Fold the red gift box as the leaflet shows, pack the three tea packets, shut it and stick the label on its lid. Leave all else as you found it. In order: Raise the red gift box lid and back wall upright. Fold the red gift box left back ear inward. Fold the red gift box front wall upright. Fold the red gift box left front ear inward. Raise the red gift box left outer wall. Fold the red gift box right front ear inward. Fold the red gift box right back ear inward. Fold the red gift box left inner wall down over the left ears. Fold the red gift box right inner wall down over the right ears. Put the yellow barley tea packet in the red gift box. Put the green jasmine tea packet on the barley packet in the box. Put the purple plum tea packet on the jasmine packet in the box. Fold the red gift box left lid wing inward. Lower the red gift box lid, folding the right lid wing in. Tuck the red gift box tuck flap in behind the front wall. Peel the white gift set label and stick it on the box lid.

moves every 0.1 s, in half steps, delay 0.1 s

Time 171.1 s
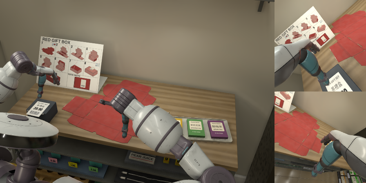C536 R499726496500600501544499590119t521486652i530630654m506630655e569706398 L380732574500600500455500411119t522514652i530370654m506370654e290746504

hold
R500496500 L500496500
R500486500e495514509 L500486500e501488498
R498472499e492516514 L500472500e501476498
R498462499e490504515 L501460498e501466498
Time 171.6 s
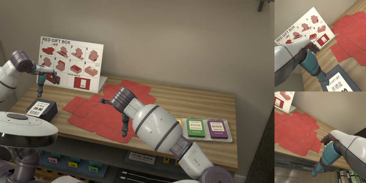C536 R499723496500600501544499590119t521486652i530630654m506630655e569707399 L380730575500600500455500411119t522514652i530370654m506370654e290745505

R501454498501500498500e490496515 L499454497e504462500
R500446500e489490517 L498446499e506458501
R500454500e489482512 L500452500e504460500
R500460500e492478507 L501458503e504462497
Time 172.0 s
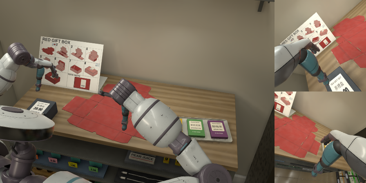C536 R499713496500600502544498590119t521486652i530630654m506630655e567707402 L380719574500600500455500411119t522514652i530370654m506370654e292737505

R499458502e492476507 L500458500e502460496
R499454502e492474507 L500454500503500499500e502458496
R500458500e493474505 L500456500e502460496
R500458500e493474505 L500458500500500500500e503460499
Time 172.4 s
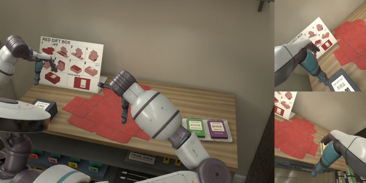C536 R499703496500600501544499590119t521486652i530630654m506630655e565701404 L380710574501600501455501411119t522514652i530370654m506370654e292728504

R500458500e493476505 L500458500e503460499
R500458500e491476504 L502458501e503460499
R500458500e491474504 L502458501e502458496
R500456500e491472504 L500456500e502456496
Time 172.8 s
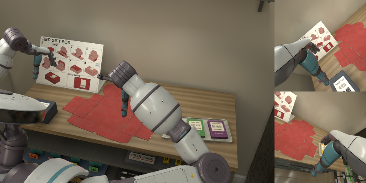C536 R499695496500600501544499590119t521486652i530630654m506630655e563696405 L380702574501600501455501411119t522514652i530370654m506370654e293719504

R500456500e491472504 L498458499e500458496
R500462500e489476503 L500462500e500460496
R500468500e489482503 L500466500e501462494
R499476502e489486499 L500474500e499466490
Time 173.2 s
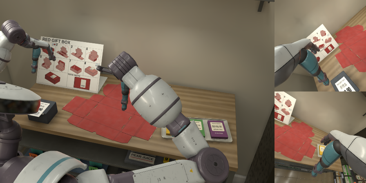C536 R499686496500600501544499590119t521486652i530630654m506630655e561690406 L380693574501600501455501411119t522514652i530370654m506370654e293710504

R499490502e489502503 Le499482493
R500500500499500502500e489514508 L502500501
L502506501
L501496503500500500500
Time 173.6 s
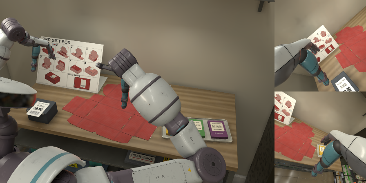C536 R499683496499600501544500590119t521486652i530630654m506630655e559691406 L381690574500600500455501411119t522514652i530370654m506370654e293706502

hold
hold
R500498500 B501502500
B504507498
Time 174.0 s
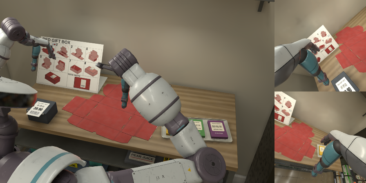C536 R499683496500600501544499590119t521486652i530630654m506630655e559691406 L381690575500600500455501411119t522514652i530370654m506370654e293706502

B508515496
B512523494
B515528494
L495504504 B516530493
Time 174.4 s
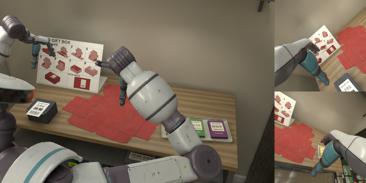C536 R496683501499600501545499589119t521486652i530630654m506630655e555691410 L379689581500600501454501411119t522514652i530370654m506370654e291706509

B516529493
B514525494
B510518496
B505509497
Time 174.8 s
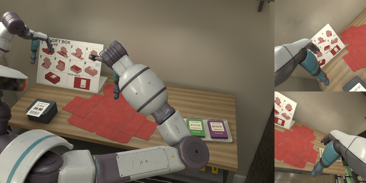C536 R490683511500600501547500588119t521486652i530630654m506630655e548691418 L374690593501600500453500412119t522514652i530370654m506370654e286706522

hold
hold
hold
hold
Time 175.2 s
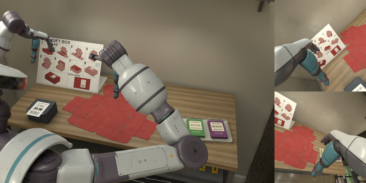C536 R490683511500600501547499588119t521486652i530630654m506630655e547691420 L375690594500600500452501412119t522514652i530370654m506370654e285706525

hold
hold
Li499500500m500508500
Li496500500m500539493
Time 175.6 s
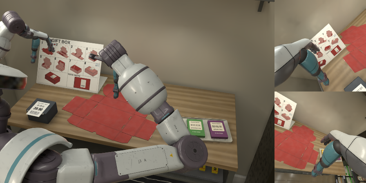C536 R490683512500600501547500588119t521486652i530630654m506630655e547691420 L375690594500600500452500412119t522514652i530370654m506370654e285706525

Li494500499m501567467
Li493500499m502560446
Li497499500m499532454
Lm501509473
